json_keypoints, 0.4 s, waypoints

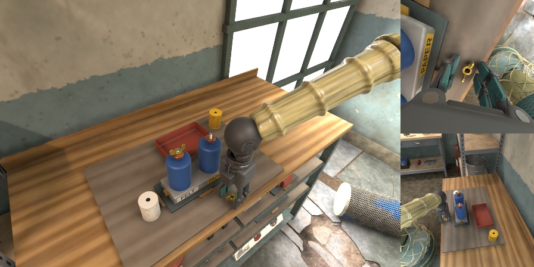R 562 42 31, -1 0 -100, -92 -40 1, 42. Camera 247 270 593, 71 -27 -65, -35 -94 1
{"arm": {"points": [563.4, 41.8, 151.3, 589.9, 54.1, 30.9, 533.5, 29.2, 31.7]}}

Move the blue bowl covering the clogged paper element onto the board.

{"arm": {"points": [563.6, 42.1, 172.3, 590.1, 54.3, 51.9, 533.6, 29.4, 52.8]}}
